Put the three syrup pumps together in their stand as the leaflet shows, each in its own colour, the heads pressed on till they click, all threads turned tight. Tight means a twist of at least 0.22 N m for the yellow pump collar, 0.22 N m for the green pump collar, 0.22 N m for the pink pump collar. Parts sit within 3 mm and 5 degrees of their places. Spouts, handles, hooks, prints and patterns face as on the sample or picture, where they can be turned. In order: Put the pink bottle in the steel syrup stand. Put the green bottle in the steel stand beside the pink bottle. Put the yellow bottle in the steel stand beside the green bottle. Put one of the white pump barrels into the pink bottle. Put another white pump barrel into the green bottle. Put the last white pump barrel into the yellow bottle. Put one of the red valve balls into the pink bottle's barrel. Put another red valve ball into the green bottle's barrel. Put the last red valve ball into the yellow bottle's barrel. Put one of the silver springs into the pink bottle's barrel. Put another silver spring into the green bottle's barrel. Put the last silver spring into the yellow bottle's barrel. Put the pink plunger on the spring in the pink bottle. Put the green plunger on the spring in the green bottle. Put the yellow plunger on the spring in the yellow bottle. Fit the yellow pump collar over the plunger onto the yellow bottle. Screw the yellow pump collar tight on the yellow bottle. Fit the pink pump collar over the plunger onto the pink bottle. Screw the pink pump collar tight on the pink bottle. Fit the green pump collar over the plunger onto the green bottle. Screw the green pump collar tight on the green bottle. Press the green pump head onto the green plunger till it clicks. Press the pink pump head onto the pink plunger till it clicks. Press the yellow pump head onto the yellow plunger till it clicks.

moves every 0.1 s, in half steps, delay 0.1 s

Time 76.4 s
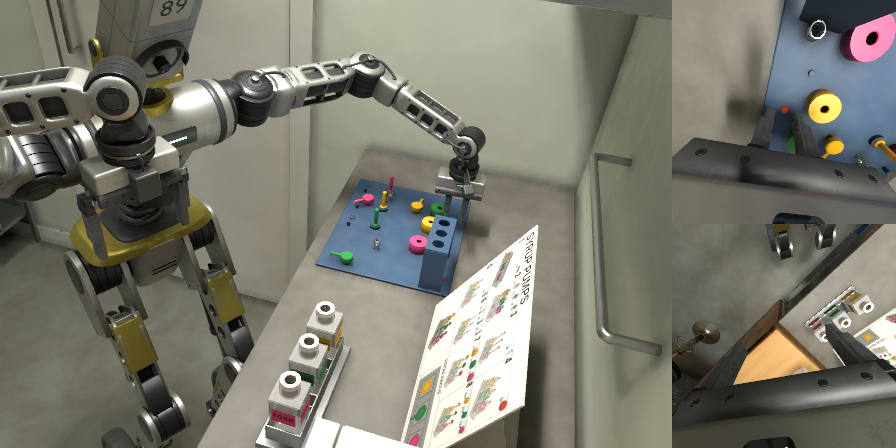C537 R439631413500600500575500566110e369590406 L583721551500600500404500527026e522640581

L499532501
L500522500
hold
hold
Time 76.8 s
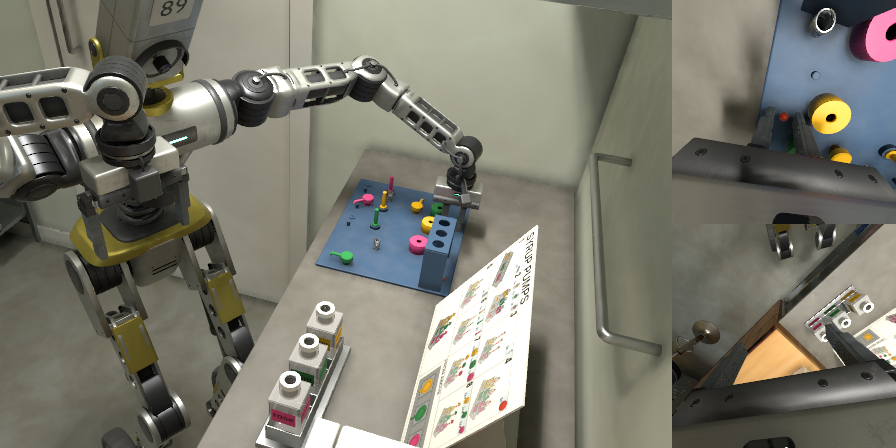C537 R439631413500600500575500566110e369590406 L582727552500600500404500527026e523642579

L500500500500500500483
hold
hold
L500500500500500500497
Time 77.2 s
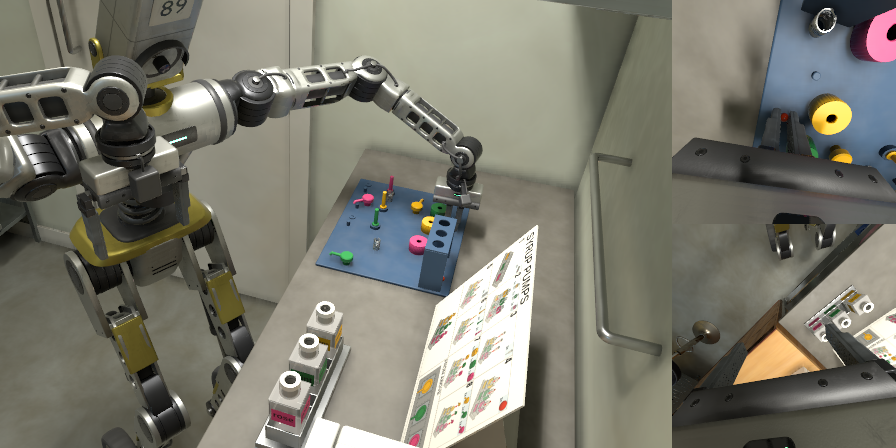C537 R439631413500600500575500566110e369590406 L582727552500600500404500527010e523642579

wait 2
L495476491
L485448478
L474420461
L464406446
